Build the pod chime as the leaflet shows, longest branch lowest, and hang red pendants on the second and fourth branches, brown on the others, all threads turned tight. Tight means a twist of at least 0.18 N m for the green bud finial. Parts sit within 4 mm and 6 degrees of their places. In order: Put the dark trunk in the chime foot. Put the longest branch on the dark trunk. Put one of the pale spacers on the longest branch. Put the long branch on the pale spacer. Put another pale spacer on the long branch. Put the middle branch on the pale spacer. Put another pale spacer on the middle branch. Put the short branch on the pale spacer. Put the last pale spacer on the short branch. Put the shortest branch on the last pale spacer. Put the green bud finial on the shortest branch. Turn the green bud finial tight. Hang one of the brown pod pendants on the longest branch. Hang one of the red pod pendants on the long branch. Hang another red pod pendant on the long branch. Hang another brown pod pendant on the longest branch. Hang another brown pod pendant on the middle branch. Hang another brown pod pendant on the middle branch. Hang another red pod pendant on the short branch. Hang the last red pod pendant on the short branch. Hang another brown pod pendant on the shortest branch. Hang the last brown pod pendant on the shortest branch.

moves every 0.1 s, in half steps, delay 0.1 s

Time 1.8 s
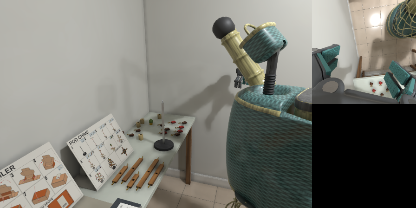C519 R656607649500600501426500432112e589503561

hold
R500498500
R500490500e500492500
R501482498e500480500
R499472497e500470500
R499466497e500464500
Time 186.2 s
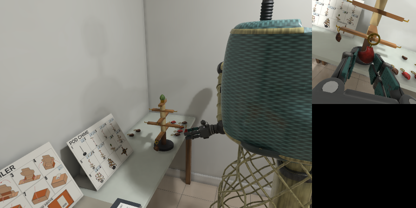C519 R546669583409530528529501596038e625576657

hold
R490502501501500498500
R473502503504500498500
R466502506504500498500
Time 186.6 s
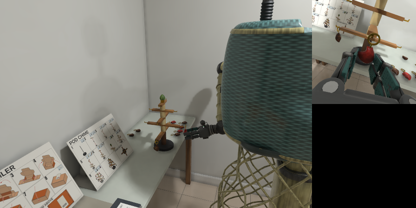C519 R544669583409530528529499596038e623576657

R473504507
R481506505
R486510504
R492508502
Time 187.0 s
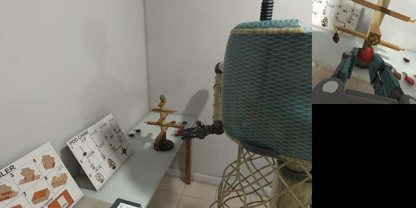C519 R539671584409531528529499596038e620576656

hold
R500500500
R500500500
hold
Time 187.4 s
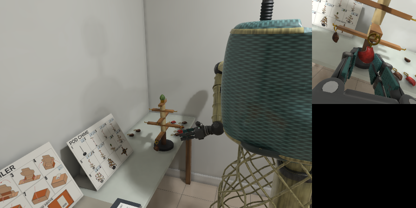C519 R539671585409531528529499596038e620577656

R500500500500502500500
R500498500
R500498500
R500498500500500500512
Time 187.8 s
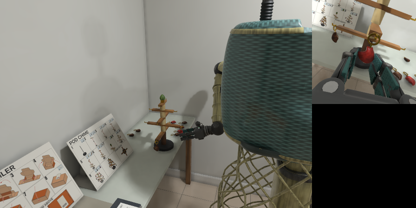C519 R539671585409531529530499595038e620577656

R500500500
hold
hold
hold
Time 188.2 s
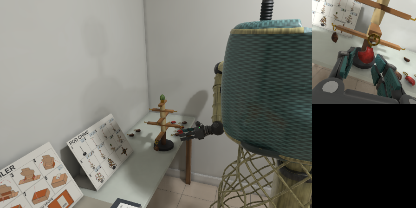C519 R539671585409531529530499595051e620577656

hold
hold
hold
hold
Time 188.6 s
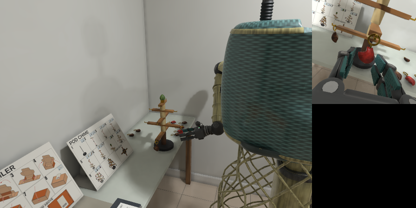C519 R539671585409531529530499595051e620577656

R523490492
R546484488501502498500
R546486492499502495500
R533496507499502490500
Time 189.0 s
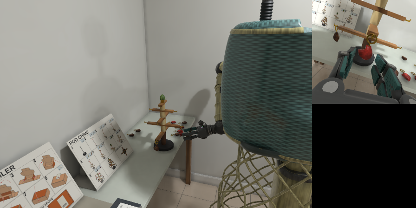C519 R546669583410533530531499595051e624575657

R522508534497502477500
R518518557495504465500
R517522574493504452500
R517524582490506446497
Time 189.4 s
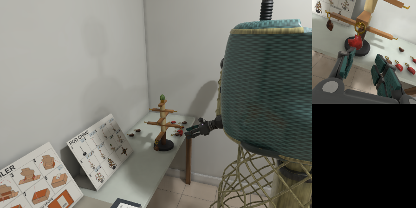C519 R550672595421554530532494594051e635563659

R514522580488506445500
R511520573489506447500
R507516568490506450500
R504516565489506452500
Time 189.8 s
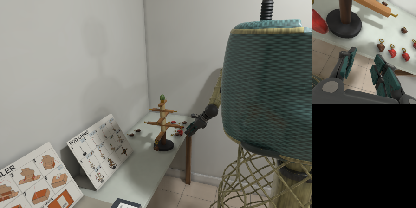C519 R553677611449581528533489594048e642549660

R502516564489506452500e468454507
R500512560487506451500e447452508
R498512556486504453500
R493510556488504454500
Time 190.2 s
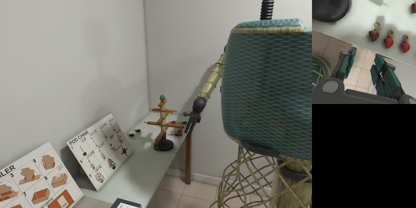C519 R554680624480596520533487594048e633539662

R491506552488506454500
R487504550486506453500e394464496
R485504547483506453500e405482493
R481502545480508454500e402492490
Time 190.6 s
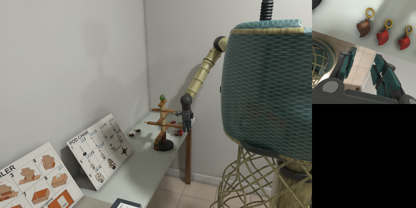C519 R551681635513599509533487594048e613531661

R475500543479508453500e395504486
R465500540476510449500e393524482
R457500538473510447500
R449498535470512448500
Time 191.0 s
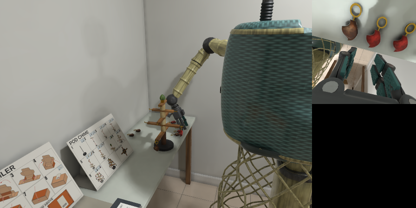C519 R544681644547588489536492593048e591536658

R447498532469512450500
R446500529470512452500
R453504526474510457500
R463504520480508467500
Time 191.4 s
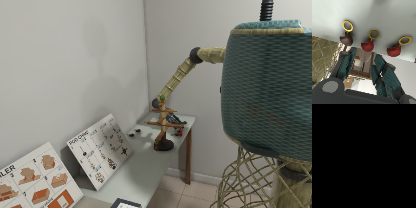C519 R533681651571562467543500590048e568554648

R477502512487504479500
R493500505
hold
hold
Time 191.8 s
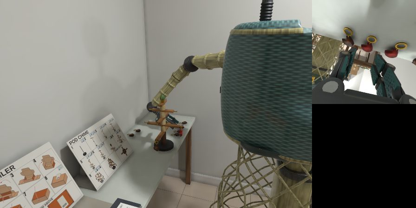C519 R530681653575553461545501589048e561562643

hold
R522508490501500498500
R543516481
R548524481501500498500
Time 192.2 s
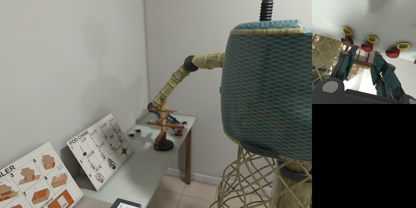C519 R534683651576553462545500589048e564561645

R534528485
R522530490
R511526493
R505516496
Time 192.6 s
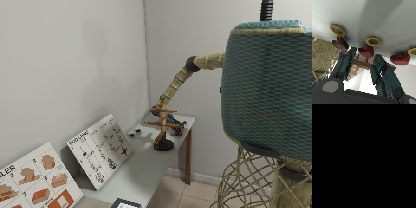C519 R540689648576552462545500589048e565564645

hold
hold
R501498498502500501489
hold
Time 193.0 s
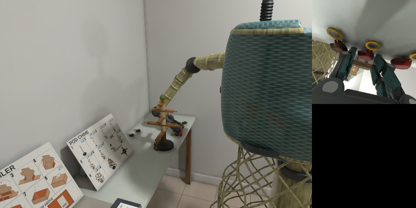C519 R540690648576553462545500589046e566564645

R500500500
hold
hold
R500500500500500500497
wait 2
R500474500
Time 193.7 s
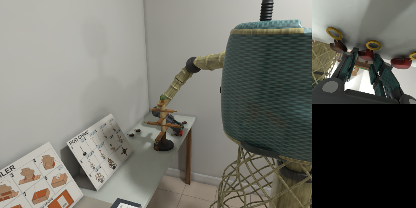C519 R540690648576553462545500589038e566564645

R498452499500498500500
R489452498494492506500
R480470495487484511500
R466480499478474515500
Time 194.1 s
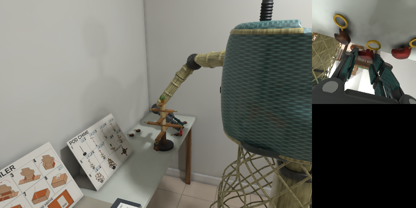C519 R539682648576554464541503591038e567557647

R455482502470464520500
R451482502465458524500
R449484501464456526500
R448486502464454526500
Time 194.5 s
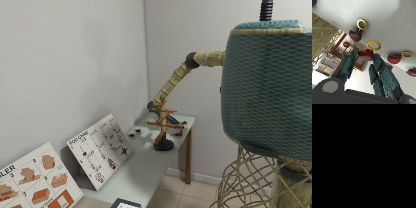C519 R529679649576559472513529595038e564556646

R446486506465452524500
R448486507465450521500
R449486505466450519500
R450488506466450519500
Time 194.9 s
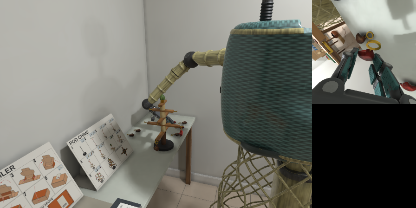C519 R518676650574565483473552581038e560554644

R449488508467450518500
R449488508466448515500
R448488507466448515500
R448488507466448515500
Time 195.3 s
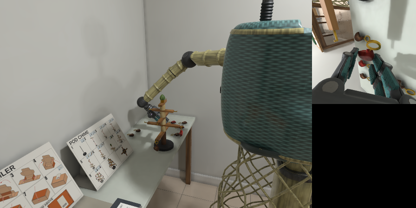C519 R507673652570571492441564549038e556554641

R450488506466446515500
R451488502467446513500
R450488499467448513500
R448490491467448513500
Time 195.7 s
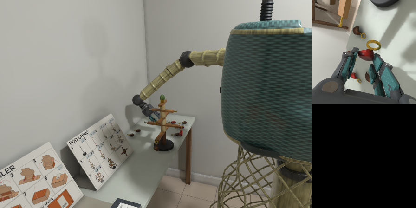C519 R496671653564577500423564505038e553553640

R449490484465448512500
R448488474463448511500
R447488465461450512500
R445488447461452512500
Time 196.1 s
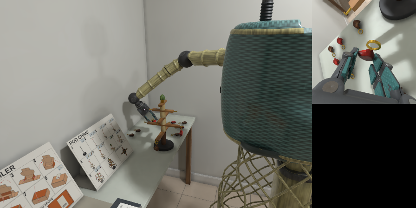C519 R485669649557582502425552459038e550553638

R446488434459452511500
R442486420459452511500
R442486413457454510500
R441488406458456508500
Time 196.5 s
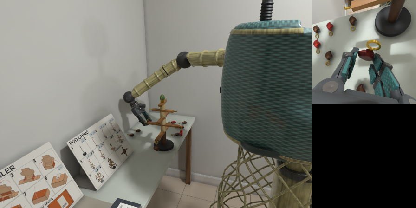C519 R472666634550586496444529423038e545554634

R447490407461460508500
R456490424469468505500
R469492445479478504500
R485496470489488503500
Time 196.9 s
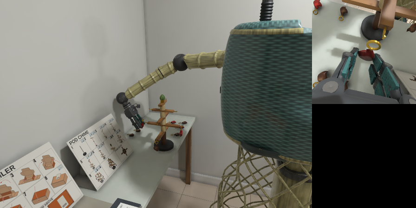C519 R462664617549586487467505406038e539557628

hold
hold
hold
hold
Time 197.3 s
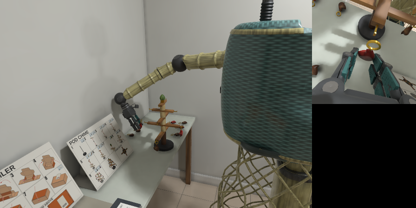C519 R461664614549586486470501405038e539558628

R517504494499502502500
R536508490
R537508491
R527506490
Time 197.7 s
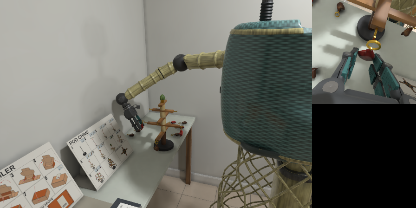C519 R465665613548587485469501405038e543557632

R517508491
R511510493
R508508498
hold
